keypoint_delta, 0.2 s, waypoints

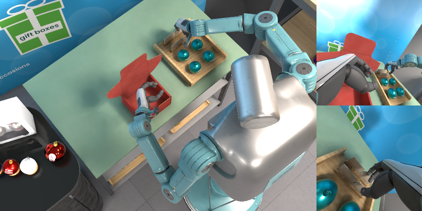R 125 1643 1033, 16 98 13, -65 0 76, 34, tips 15 26 124, 24 84 125, 6 67 125. L -6 1510 678, 67 44 60, 66 2 -75, 26, tips 15 -26 124, 21 -67 126, 4 -67 125. Base. Camera 1736, 0 93 37, 100 0 0

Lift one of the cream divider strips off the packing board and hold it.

R500500500497500503503500495t500501500i500489500m500500500 L514509531507461516512462509t500500500i500500500m500500500 B500500500
